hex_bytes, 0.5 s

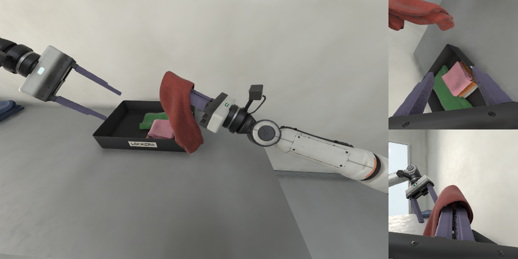R -56 161 346, -85 -23 47, 45 14 88, 4. L -271 224 358, 69 71 15, -47 59 -66, 80. Base. Head 6 43. Camera 514, 0 68 73, 100 0 0

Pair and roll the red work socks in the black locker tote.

7A07ED79C7B6709C88FFF800800800800800800607800800800800800
